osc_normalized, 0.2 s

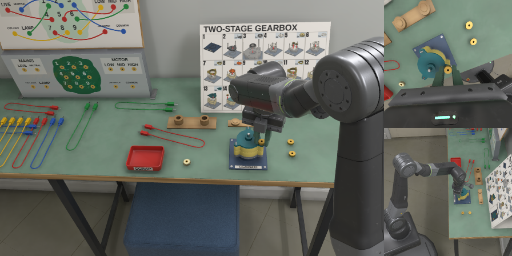R 526 12 91, 0 0 -100, -67 -74 0, 18. Base. Camera -88 352 861, 68 -15 -71, -29 -95 -8

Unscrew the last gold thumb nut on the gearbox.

[0.000, 0.000, 0.000, 0.000, 0.001, 0.520, 0.41, 0.000, 0.000, 0.000]
